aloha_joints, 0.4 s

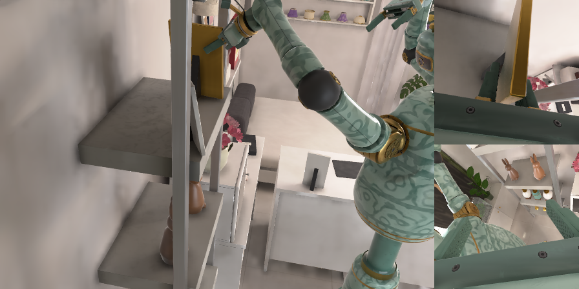R joints 100 24 -26 103 -103 115 -3, 280 -49 1869, 4 84 -55, 91 -25 -32, 110. L joints -1 125 26 91 -112 83 33, 456 512 1824, 70 37 -61, 57 -81 17, 22. Torso joints 766. Camera -488 1151 2177, 69 -50 -52, -56 -83 5
[-0.009, 2.186, 0.448, 1.596, -1.951, 1.456, 0.569, 0.20, 1.753, 0.413, -0.458, 1.799, -1.804, 2.009, -0.057, 1.00, 0.766]

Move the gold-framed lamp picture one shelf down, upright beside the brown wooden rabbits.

[-0.011, 2.188, 0.450, 1.594, -1.949, 1.455, 0.570, 0.00, 1.753, 0.412, -0.458, 1.799, -1.805, 2.009, -0.057, 1.00, 0.766]
